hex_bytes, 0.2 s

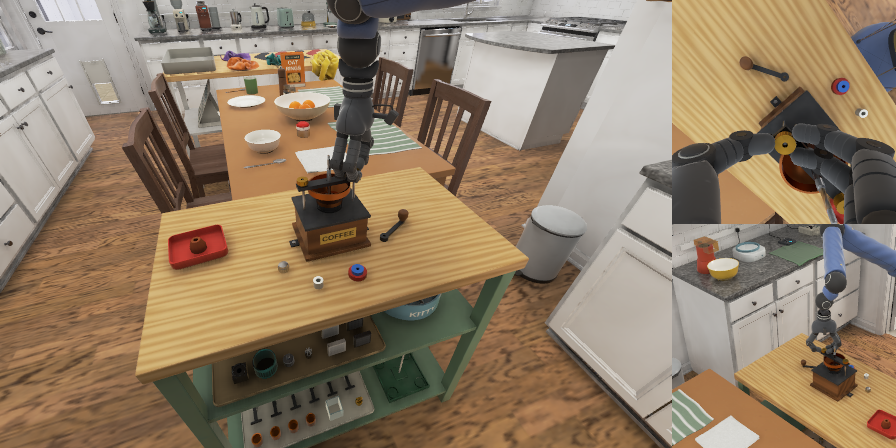R 43 353 640, 0 100 -1, -44 0 -90, 18, tips 0 -22 158, 15 19 160, -15 19 159. Base. Head -3 38. Camera 525, 0 62 79, 100 0 0

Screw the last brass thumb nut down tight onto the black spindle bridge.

7FB801803801800392E0D800800800800800800800800800800800800800800
